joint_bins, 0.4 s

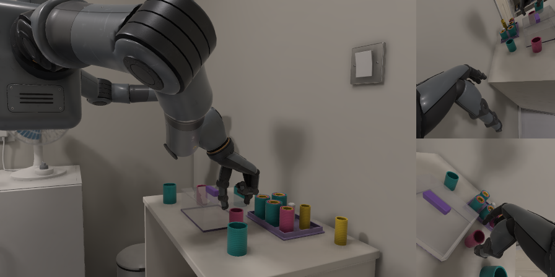R joints 31 81 -69 134 16 -58 87, 469 -212 83, 0 0 -100, 100 -2 0, 34, tips 17 11 124, 27 81 125, 6 44 75, -13 40 67. L joints 49 59 -42 77 97 -64 -43, 659 283 150, -1 1 -100, -50 87 1, 96, tips 17 13 122, 29 -106 123, 6 -107 125, -18 -107 121. Torso joints 671. Camera 26 -845 319, 49 87 -10, 87 -49 1

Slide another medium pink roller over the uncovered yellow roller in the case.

123 119 125 119 118 130 130 75 128 131 128 128 124 128 128 128 128 128 128 128 128 128 128 128 128 128 128 255 128 128 128 128 128 128 128 128 128 128 128 128 128
